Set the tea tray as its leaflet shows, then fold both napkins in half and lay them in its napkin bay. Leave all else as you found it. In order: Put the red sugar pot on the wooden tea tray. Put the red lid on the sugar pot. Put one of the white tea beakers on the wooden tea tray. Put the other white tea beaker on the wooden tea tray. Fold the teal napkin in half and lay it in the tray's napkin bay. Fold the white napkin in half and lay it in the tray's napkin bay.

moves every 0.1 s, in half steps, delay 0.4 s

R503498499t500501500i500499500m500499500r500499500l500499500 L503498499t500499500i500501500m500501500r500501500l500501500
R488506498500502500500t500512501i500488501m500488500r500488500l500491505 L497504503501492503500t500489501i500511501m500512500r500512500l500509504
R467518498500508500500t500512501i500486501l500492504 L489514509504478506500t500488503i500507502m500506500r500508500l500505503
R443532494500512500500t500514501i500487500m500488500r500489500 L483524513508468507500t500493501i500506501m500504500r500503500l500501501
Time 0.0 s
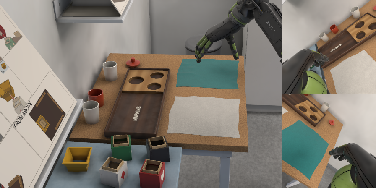C531 R596693687499600500401499512096t515488623i521606624m504606625r487607622l472604602e658677743 L554680591500600500599500487096t515512623i521394624m504394625r487393622l472396602e613671532

R424542494500516500500t500513500i500488500m500488500r500488500l501489503 L480526515508464507500t500495501m500501500r500503500l500503501
R416546494502518501500t500513500i500488500m500488500r500488500l500487502 L480526515508464507500t500482501i500510501m500506500
R414546493502518501500t500512500i500488500m500488500r500489500l500488501 L482524515508464507500t500500499i500501499m500504500l500501501
R418546492502518501500t500504500i500495500m500490500r500490500l500493499 L485524514508464507500t500494500i500503500m500503500l500500501
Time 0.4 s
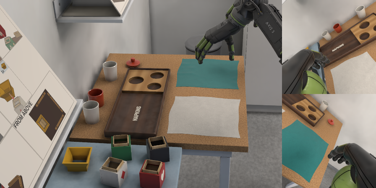C531 R589697686500600499401500517077t515501624i521591625m504594625r488594622l472594607e653678741 L552683593497600503600503501085t515501625i521403626m504401625r488401622l472401605e612672533

R424542494501518503500t500503500i500496500m500495500r500495500l500499499 L485524514508464507500t501483498i500509500m500506500
R441532495501514503500t500502500m500497500r500496500l500499500 L483524513508464507500t500506499i500498499m500499500
R459522497499510502500t500503500 L482524515506464506500m500498500
R477510499t500503500i500498500m500498500 L482526515506464506500e489502534
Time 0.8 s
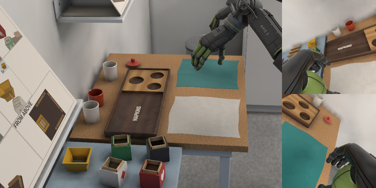C531 R570708685501600500404501530048t515515625i521577625m504579625r488580622l473579610e642681733 L547689596491599508596507528073t515495625i521408626m504406625r488405622l472403606e610674538

R492502499t501509498i500495499m500497499 L484526516508464509500
Rt500501500i500501500m500499500 L484522516508464509500
R503498499i500502500m500501500 L482524515508466507500
L482526515508466507500
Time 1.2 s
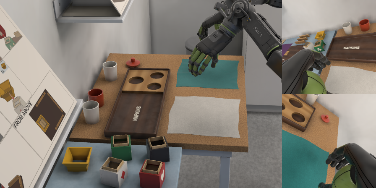C531 R560713685501600500407501537043t515517625i521575625m504576625r488576622l473578610e637683728 L542695600484598510584508553078t515499625i521407625m504406625r488405622l472406607e607676545

L482526515506464506500
L482524515506464506500
L482524515508464507500
L485524514508466507500
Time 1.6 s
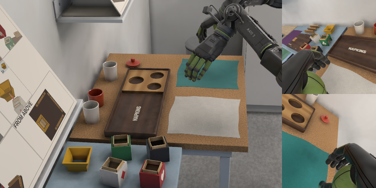C531 R560713685500600500407500537042t515519624i521575625m504575625r488576622l473578610e637683728 L538701603476597511567508574080t515500624i521406625m504406625r488405622l472406607e604678553

L486522512506470506500
L491516510504478506500
hold
hold
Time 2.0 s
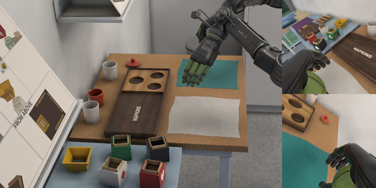C531 R560713685500600500407500537042t515519624i521575625m504576625r488576622l473578610e637683728 L534707607469595509544506589080t515500624i521406625m504406625r488405622l472406607e603681564

hold
hold
hold
hold
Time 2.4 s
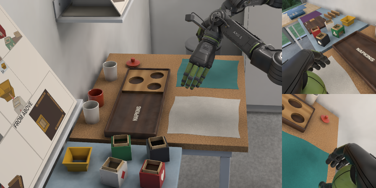C531 R560713685500600500407500537042t515519624i521575625m504576625r488576622l473578610e637683728 L532709608466594507535506593080t515500624i521406625m504406625r488405622l472406607e603683569

R503496497 L501496496
hold
L503496497
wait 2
B501500500
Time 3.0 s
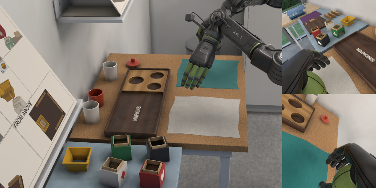C531 R560713685500600500407500537042t515519624i521575625m504576625r488576622l473578610e637683728 L532709608466594507536506593080t515500624i521406625m504406625r488405622l472406607e603682569

B506500500
B514501499
B524502498
B534503497
B542504496
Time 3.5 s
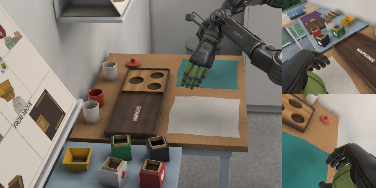C531 R559713685500600500407500537042t515519624i521575625m504576625r488576622l473578610e636683728 L532708608466594507535506593080t515500624i521406625m504406625r488405622l472406607e602682569

B548504496
B553504496
B557504495
B558505495
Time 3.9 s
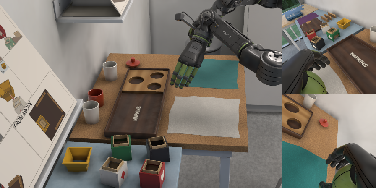C531 R546713686500600500407500538042t515519624i521575625m504576625r488576622l473578610e623683729 L518708610466594508536506593080t515500624i521406625m504406625r488405622l472406607e588682570

B558505495
B556504495
B553504496
B547504496
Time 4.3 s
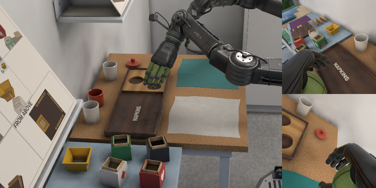C531 R523713690500600500408500539042t515519624i521575625m504576625r488576622l473578610e601683731 L493709614466594508538506592080t515500624i521406625m504406625r488405622l472406607e563682573

B540503497
B533502497
B524502498
B514502499
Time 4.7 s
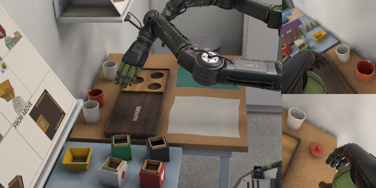C531 R501713693500600500408500540042t515519624i521575625m504576625r488576622l473578610e579683733 L470709617467594508539505592080t515500624i521406625m504406625r488405622l472406607e540682575

hold
hold
hold
hold
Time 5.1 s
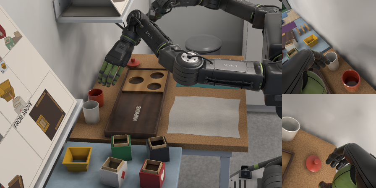C531 R490713695500600500409500541042t515519624i521575625m504576625r488576622l473578610e569683735 L459709619467594509539506592080t515500624i521406625m504406625r488405622l472406607e529682577

hold
L498500499
hold
hold
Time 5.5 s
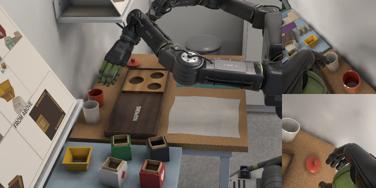C531 R491713694500600500409500541042t515519624i521575625m504576625r488576622l473578610e569683735 L460708619466594509539506592080t515500624i521406625m504406625r488405622l472406607e529682577

hold
hold
R487510500 L485508501
R473522504 L467516504
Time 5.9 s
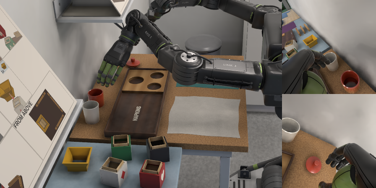C531 R490713694500600500409500541042t515519624i521575625m504576625r488576622l473578610e569683735 L460708619467594509539506592080t515500624i521406625m504406625r488405622l472406607e529682577

R465532505 L456524507
R465532505 L454524506
R471526505 L462518507
R480518502502502501500 L475510505
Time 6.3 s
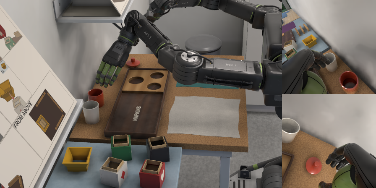C531 R488716695500600500409500541042t515519624i521575625m504576625r488576622l473578610e568684734 L456710620467594509539505592080t515500624i521406625m504406625r488405622l472406607e529683580

R492506499 L489504501
hold
hold
hold
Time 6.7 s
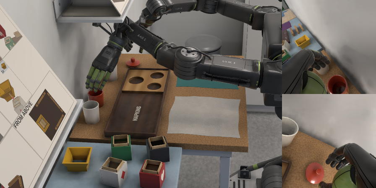C531 R481722696500600500409500541042t515519624i521575625m504576625r488576622l473578610e565687731 L447715622467594509539505592080t515500624i521406625m504406625r488405622l472406607e531684590

hold
hold
L503498497
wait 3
R496518492t500505500i500496500m500495500r500495500l500497500 L504520499t500489500i500514500m500512500r500512500l500512502
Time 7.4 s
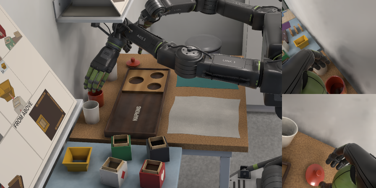C531 R481722697500600500409500541042t515519624i521575625m504576625r488576622l473578610e565687731 L447715622467594509539506592080t515500624i521406625m504406625r488405622l472406607e531684591

R494538487 L504542501
R493544489t500505500i500496500m500495500r500495500l500497500 L503552499t500489500i500513500m500512500r500512500l500511501
R497534495t500504500i500496500m500495500r500495500l500497500 L503548499t500490500m500506500r500506500
R503518497t500504500i500496500m500495500r500495500l500496500 L503540497t500492500i500505500m500505500r500505500l500504500
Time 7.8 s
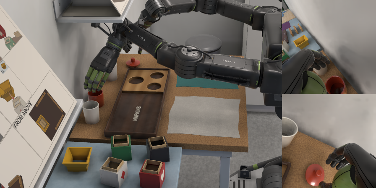C531 R480723696500600500409500542040t515520625i521575625m504575625r488575622l473577610e565688730 L447717622466594509539506592074t515498625i521410625m504408625r488408622l472409608e530685590

R503504499t500504500i500496500m500495500r500494500 L504532499t500502500i500500501m500501500r500506500l500504500
Rt500505500i500496500m500495500r500494500l500496500 L504526499t500497500i499505500m500502500r500506500
Rt500505500i500496500m500495500r500494500l500495500 Lt499493499i499508499m500502499
Rt500504500i500496500m500495500r500494500 Lt500490499
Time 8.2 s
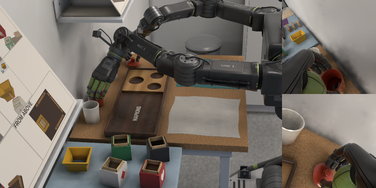C531 R479731695500600500409500542028t515526625i521569625m504567625r488568622l473573610e564691730 L447726622466594509539506592052t516487625i521420625m504419626r488420622l472420609e530691588

Rt500505500i500496500m500495500r500495500l500494500 Lt500488499i500509499m500503500r500501500l500502500
Rt500505500i500496500m500495500l500494500 Lt500487499i500510499m500504500r500501500
Rt499500500i500495500m500499500l500494500 Lt500486499i500511499
Ri500495500l500495500 Lt500486498m500505499r500501500
